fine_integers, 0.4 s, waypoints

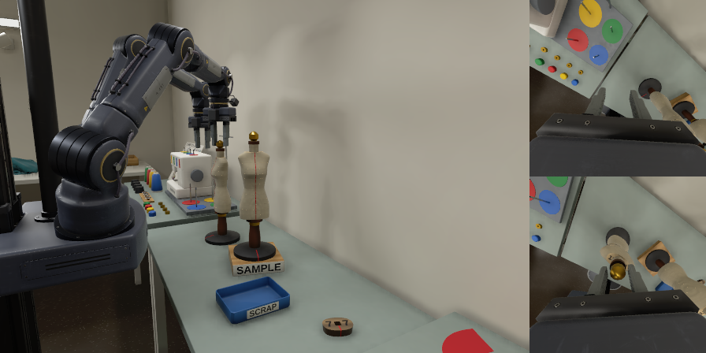R 465 136 357, 0 0 -100, 56 -83 0, 37. L 473 369 332, 0 0 -100, 49 -87 1, 44. Base. Camera 71 -928 429, 47 87 -17, 88 -47 0
46493,13623,35734,-30010,-9267,13,3692,47303,36882,33236,30326,8019,31,4375,0,0,0

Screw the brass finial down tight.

46433,13627,35784,-22618,-21791,63,3692,47295,36881,33237,30328,8019,29,4375,-9,0,-3
